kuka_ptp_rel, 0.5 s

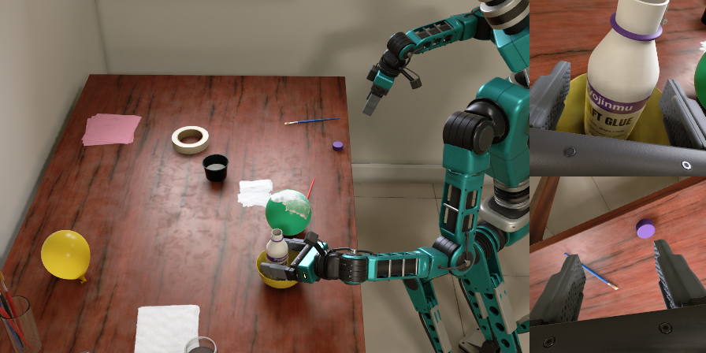R joints 88 14 -89 93 -106 76 -131, 481 48 894, 27 20 -94, -53 85 3, 66. L joints -14 11 77 102 -104 66 -58, 261 629 826, 92 26 -30, 28 -96 0, 85. Torso joints 129. Camera -654 1471 2075, 58 -52 -63, -67 -74 -2

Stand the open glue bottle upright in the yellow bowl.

L: PTP_REL {A1 -1.04, A2 -0.83, A3 2.33, A4 2.27, A5 0.98, A6 2.10, A7 0.84}
